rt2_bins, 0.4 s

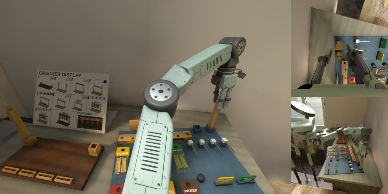R 671 -455 194, -1 -11 -99, -99 13 0, 44. Base. Head -11 29. Camera 245 -17 504, 85 -17 -49, -19 -98 0

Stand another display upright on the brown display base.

0 128 128 109 128 128 128 162 128 128 128 128 128
